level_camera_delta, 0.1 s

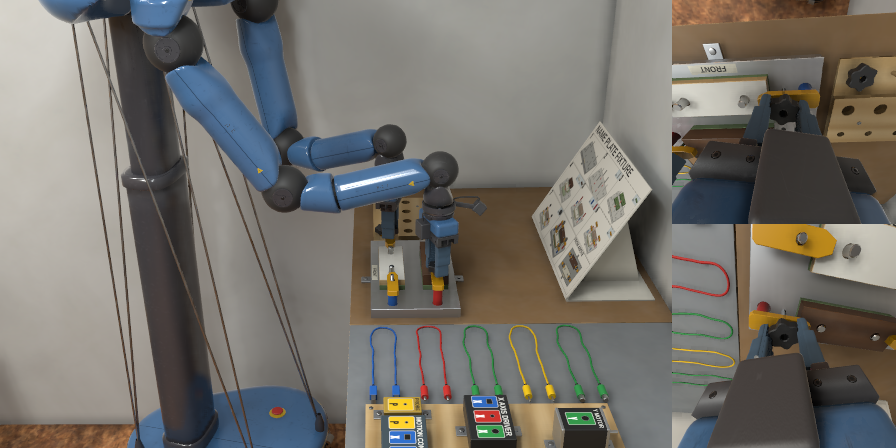R 188 871 1568, -1 100 0, -32 0 95, 35. L 99 883 1775, 0 100 0, 27 0 96, 35. Base. Camera 964, -1 44 90, 100 3 0

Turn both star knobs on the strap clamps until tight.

R501498501500505500515 L501499500499505500510 B500500500
